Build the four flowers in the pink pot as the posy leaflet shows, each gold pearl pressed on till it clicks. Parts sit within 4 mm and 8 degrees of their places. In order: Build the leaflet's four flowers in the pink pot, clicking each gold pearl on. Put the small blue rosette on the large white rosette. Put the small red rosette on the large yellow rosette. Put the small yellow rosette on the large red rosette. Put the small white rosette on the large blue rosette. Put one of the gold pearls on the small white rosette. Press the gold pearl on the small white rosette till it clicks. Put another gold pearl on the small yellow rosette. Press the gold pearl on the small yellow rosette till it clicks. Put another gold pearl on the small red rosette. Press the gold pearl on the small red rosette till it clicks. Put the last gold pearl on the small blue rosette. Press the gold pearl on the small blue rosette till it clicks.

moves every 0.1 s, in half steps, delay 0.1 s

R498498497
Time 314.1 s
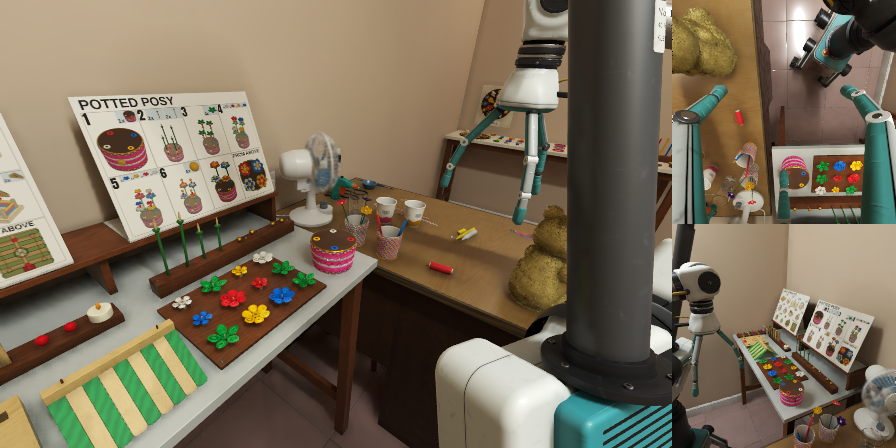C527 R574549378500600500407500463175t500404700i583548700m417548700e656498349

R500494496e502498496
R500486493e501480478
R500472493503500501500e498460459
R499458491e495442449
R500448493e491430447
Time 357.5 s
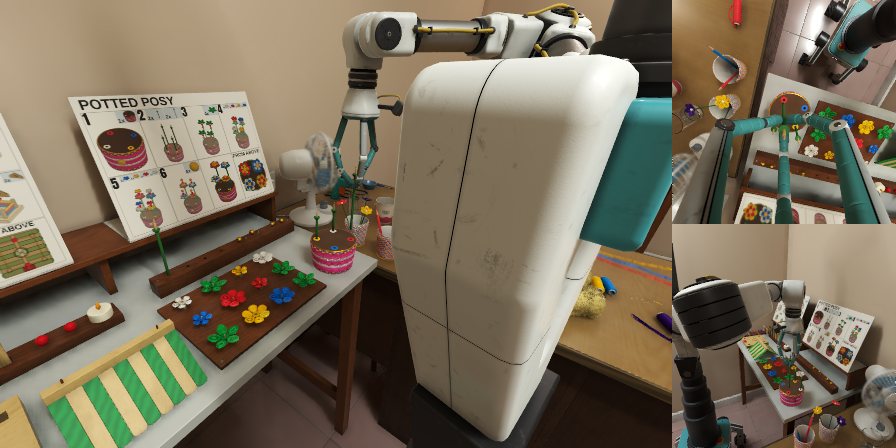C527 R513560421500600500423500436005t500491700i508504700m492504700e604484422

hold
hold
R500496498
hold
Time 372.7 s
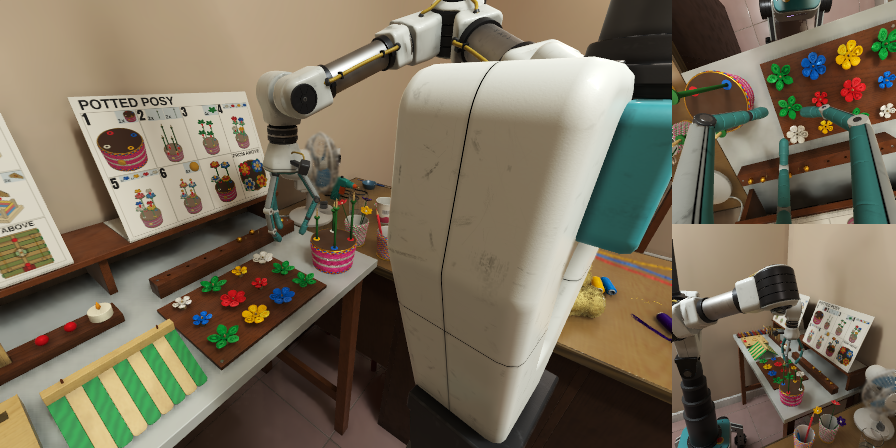C527 R473591405500600500400500491054t500467700i529517700m471516700e555482426

R493602495e472558512
R497562496500502502500
R499528496
hold
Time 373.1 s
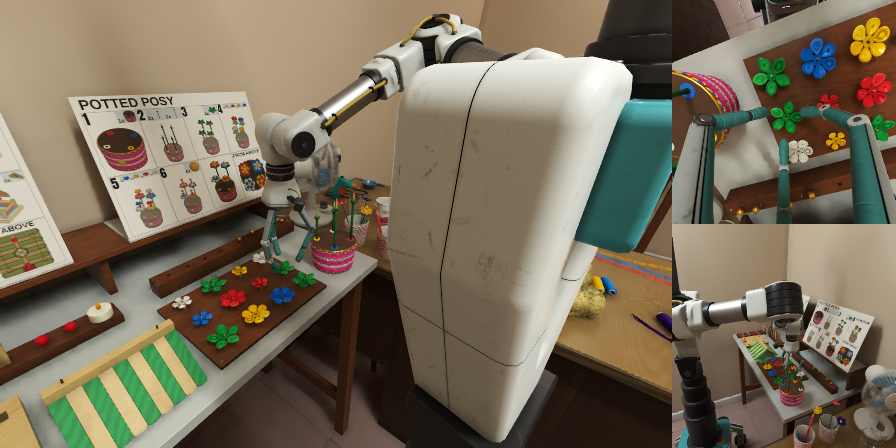C527 R472605405500600500400500493054t500467700i529517700m471516700e550489427

hold
hold
R502518498
R502534498
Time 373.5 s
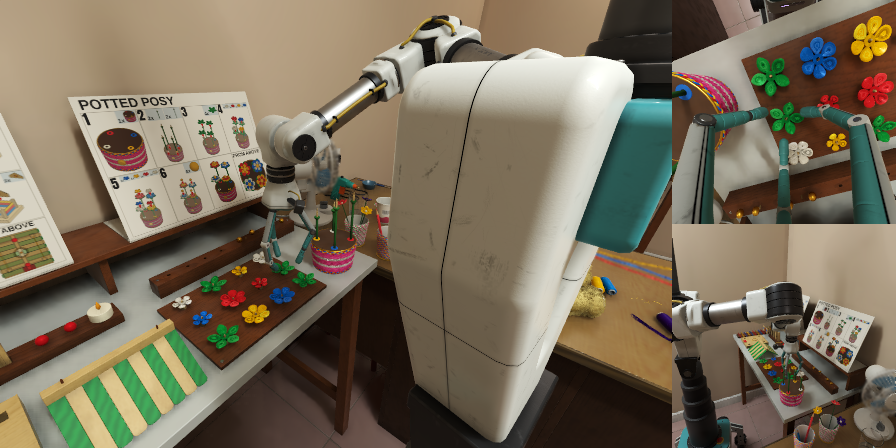C527 R472606405499600500400499493054t500467700i529517700m471516700e550490428

R502540498
R500532498
R500518498
hold
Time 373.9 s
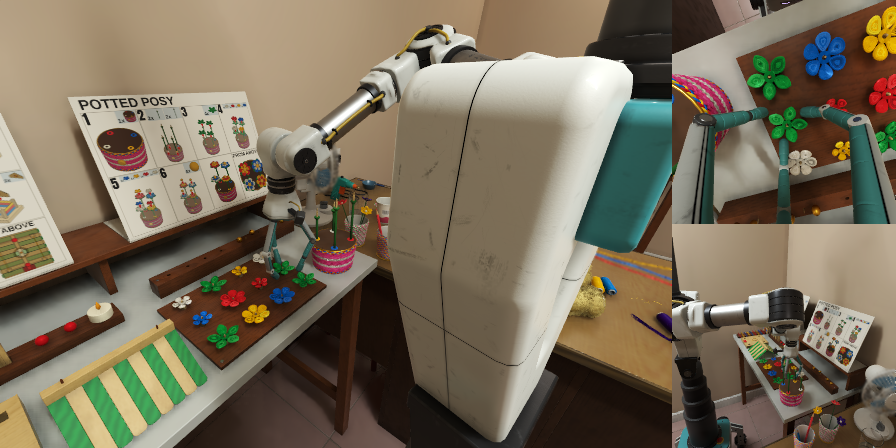C527 R473612404500600500400500493054t500467700i529517700m471516700e549494428

hold
hold
Rt500506500i493496500m507496500
hold
Rt500505500i493496500m507496500
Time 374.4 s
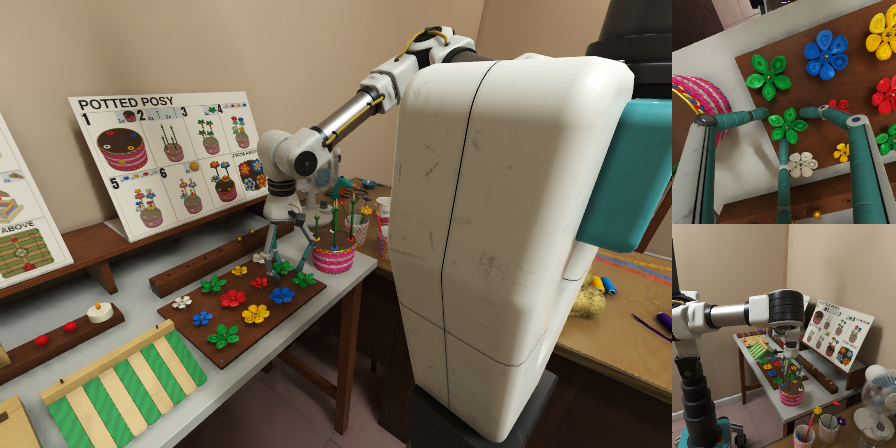C527 R472613405500600500400500493043t500472700i524514700m476514700e549494428

Ri495497500m505498500
Ri497498500
hold
hold
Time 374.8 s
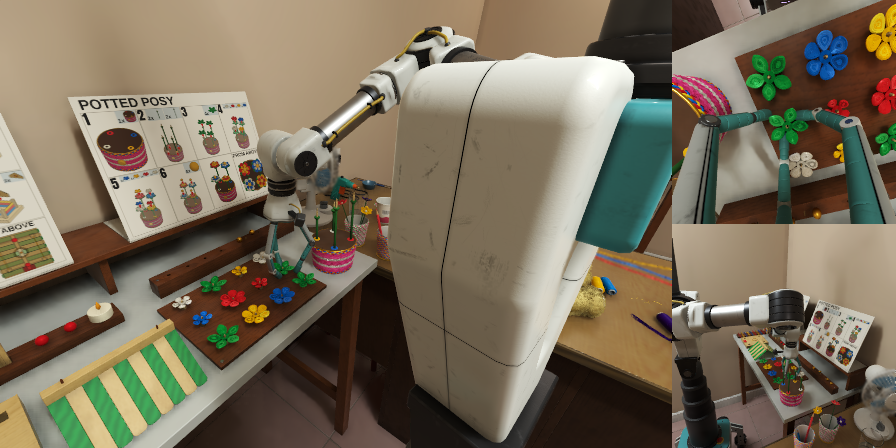C527 R473612405500600500400500493035t500473700i519511700m481512700e549494428

hold
hold
R500486498
R500470498
R502446498e513468495
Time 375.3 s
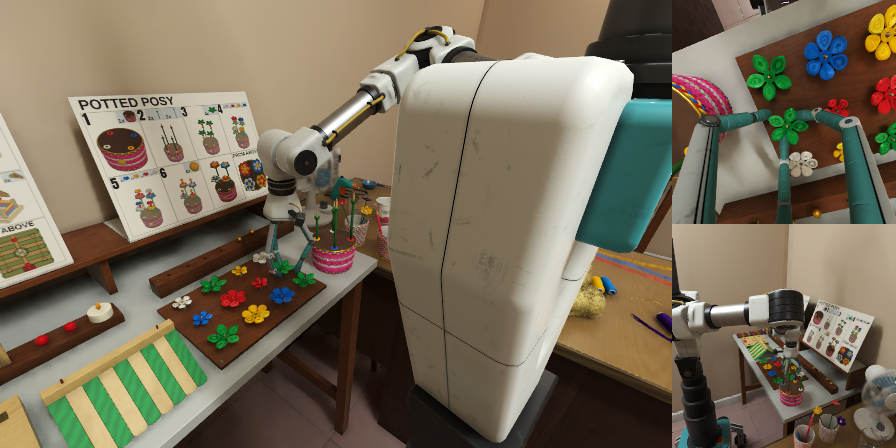C527 R472611405500600500400500493035t500473700i519511700m481512700e550493428

R504426497
R507404503502496500500
R514390509502494500500
R525384519500492498500e558448492
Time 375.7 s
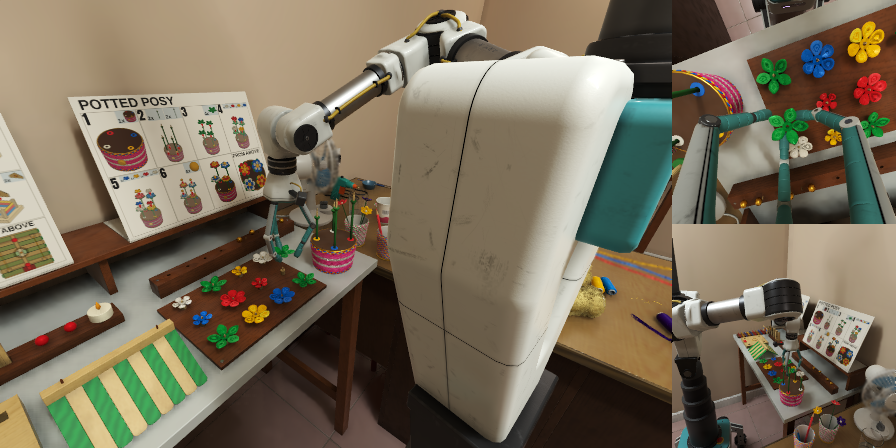C527 R473596406499600501400499491035t500473700i519511700m481512700e555485427

R534384526500490498500e568452492
R542390534500490498500e574456491
R550396543500488498500
R558404551500490498500
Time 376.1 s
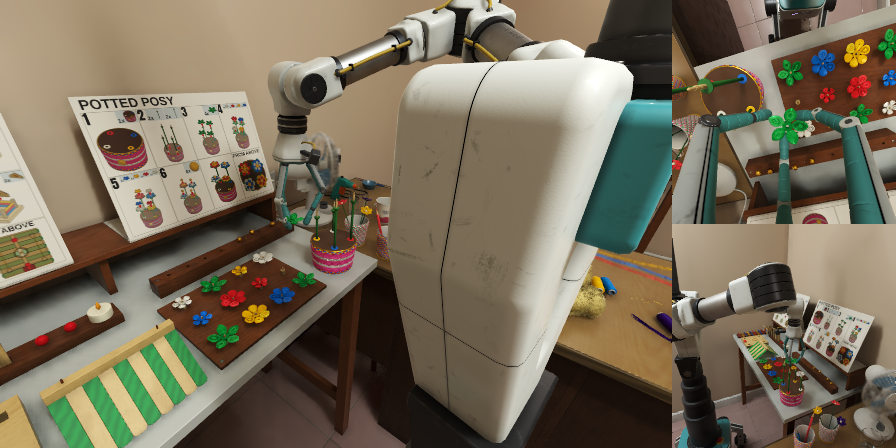C527 R480577412499600500401499485035t500473700i519511700m481512700e567477425

R565412558500492498500
R573426564500494500500e592496491
R575436566
R570454563
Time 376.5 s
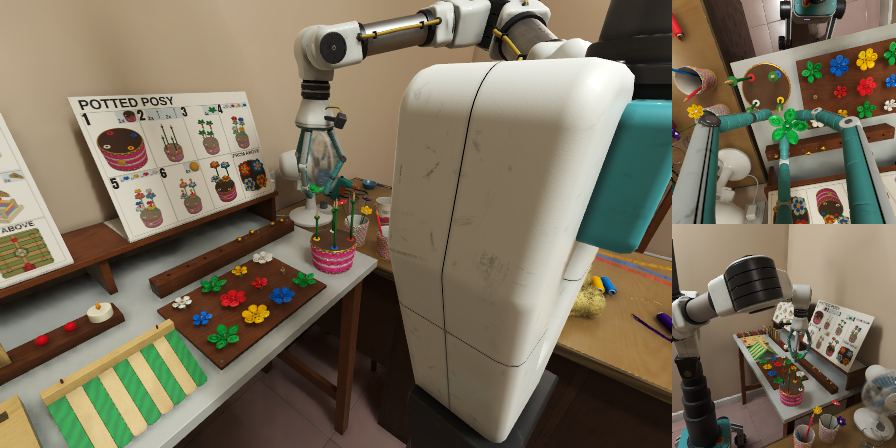C527 R491565421499600500402499481035t500473700i519511700m481512700e580475424

R560470553502498498500
R538486533
hold
R504496501
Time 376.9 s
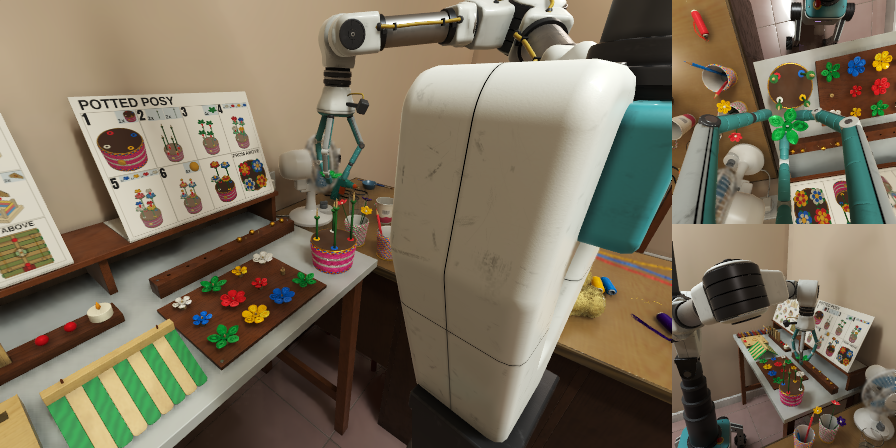C527 R500560430499600500402499480035t500473700i519511700m481512700e592478423

hold
hold
hold
R506518501
R513540505500502500500
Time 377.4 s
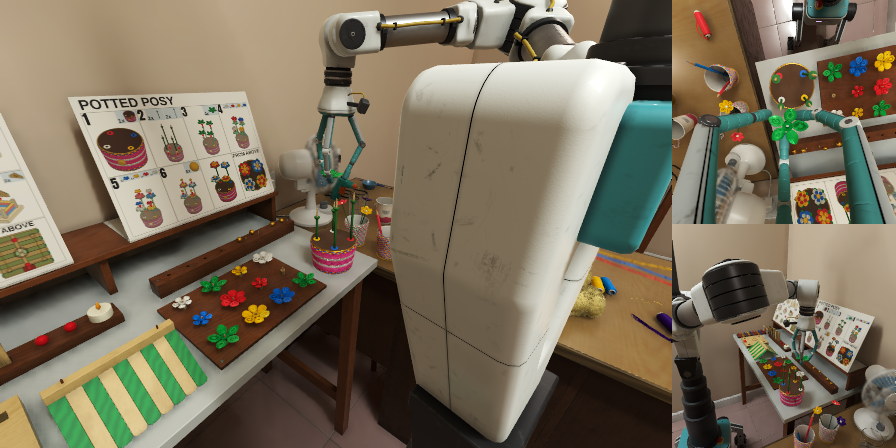C527 R501561430500600501402500480035t500473700i519511700m481512700e592478423

R516560507e514528507
R512564508e510528508
R507558503e504524507
R502550500
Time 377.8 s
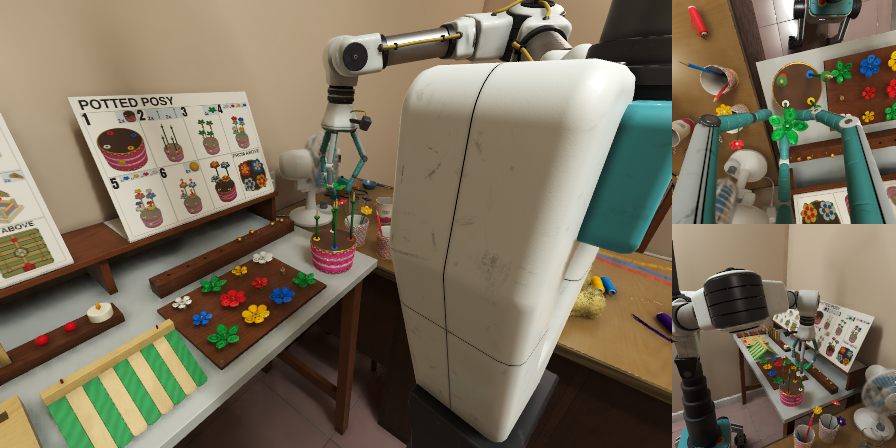C527 R503571432500600500402500481035t500473700i519511700m481512700e593482425

R500536498
R499528496
R499520496
R499518496
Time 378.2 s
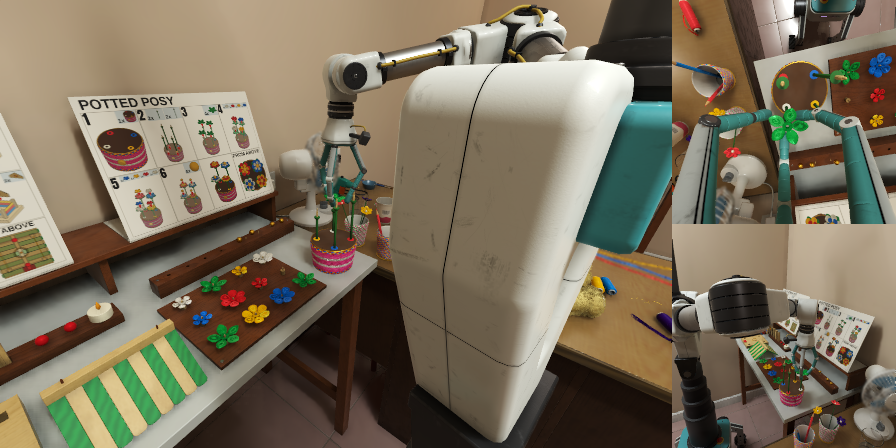C527 R503577432500600500402500481035t500473700i519511700m481512700e592484426

R499518496
R500518498
R500518498
R502516498
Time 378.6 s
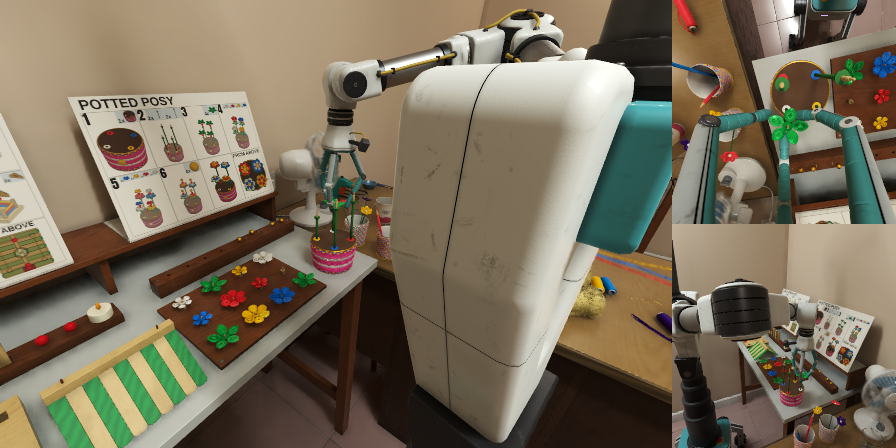C527 R503581432500600500402500481035t500473700i519511700m481512700e592486426

R501510496
hold
hold
hold
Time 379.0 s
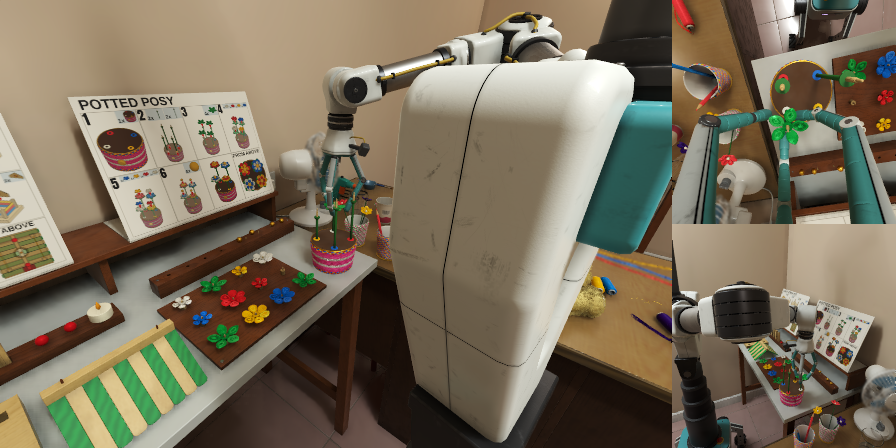C527 R503583432500600500402500481035t500473700i519511700m481512700e592487426

Rt500493500i506503500m494503500
hold
Rt500495500i506504500m494503500
Ri505503500m494503500
hold
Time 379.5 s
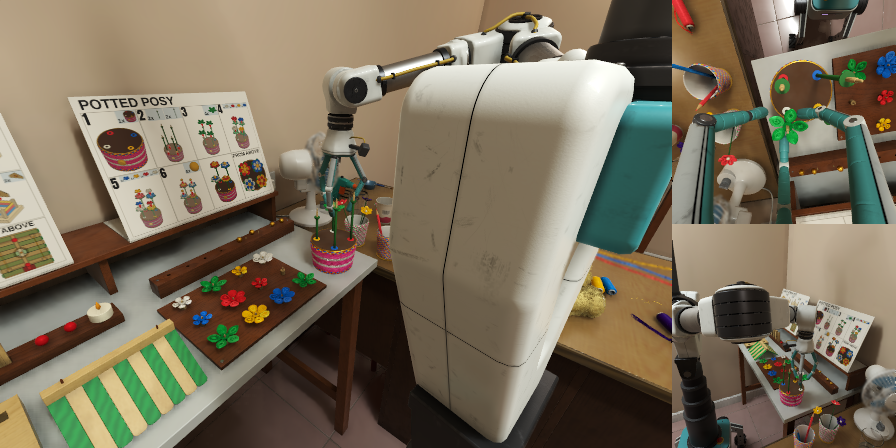C527 R503583432500600500402500481049t500467700i525515700m475515700e592487426

hold
hold
hold
hold
R500462498
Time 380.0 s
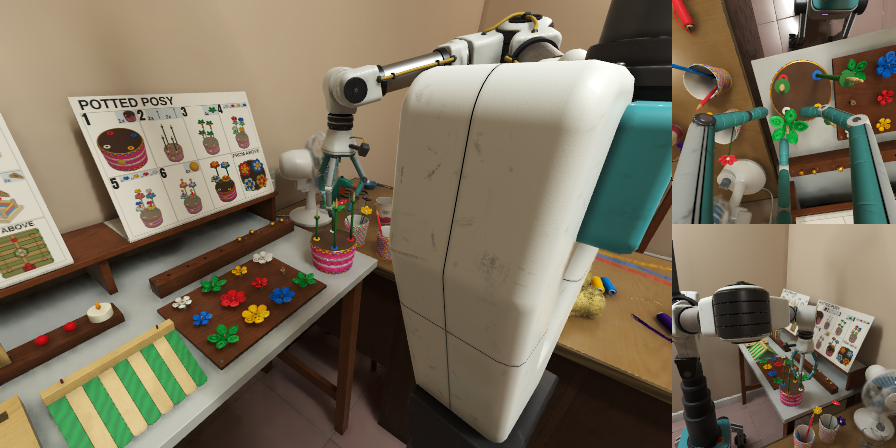C527 R503583432500600500402500481054t500467700i528516700m471517700e592487426

R499426494e512474489
R492396481500490500500e507458484
R484388463500480500500e497454484
R471400439500470498500e481454488
